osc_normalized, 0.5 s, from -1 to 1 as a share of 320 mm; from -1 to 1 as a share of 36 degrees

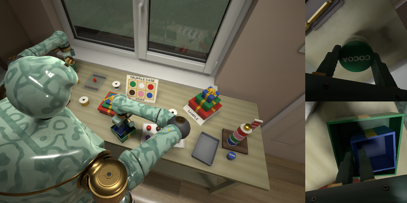R 367 -17 46, 0 0 -100, -100 4 0, 12. L 493 594 78, 0 1 -100, 53 85 1, 55. Base. Camera 78 -370 853, 52 32 -79, 59 -81 6

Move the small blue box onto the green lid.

[-0.002, 0.000, -0.008, 0.000, 0.000, 0.000, 0.78, -0.083, -0.276, 0.257, -0.012, 0.009, 0.014, 0.07, 0.000, 0.000, 0.000]
